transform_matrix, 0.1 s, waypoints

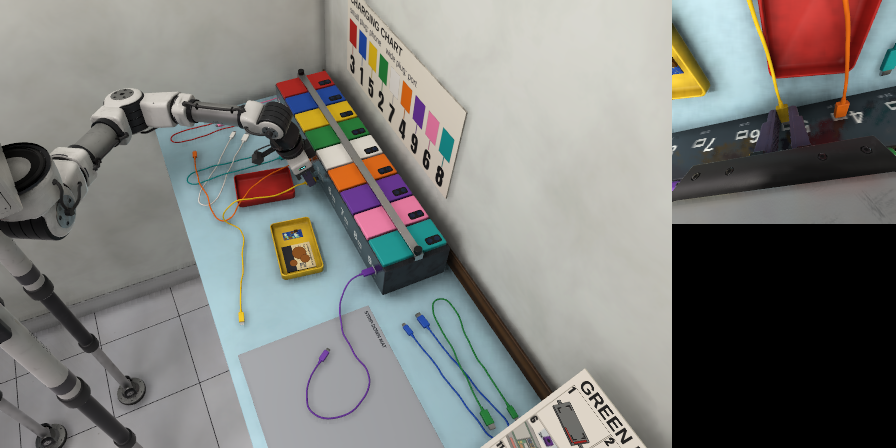R 807 -2 854, 31 -5 -95, 17 98 0, 15. Base. Camera 368 -815 1799, 34 53 -78, 84 -55 -1
matrix: -0.935 0.173 0.311 0.807 0.165 0.985 -0.053 -0.002 -0.315 0.002 -0.949 0.854; gripper: 0.015
base: 0.000 0.000 0.000

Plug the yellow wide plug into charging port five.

matrix: -0.935 0.173 0.311 0.814 0.165 0.985 -0.053 -0.002 -0.315 0.002 -0.949 0.854; gripper: 0.000
base: -0.001 0.000 0.000
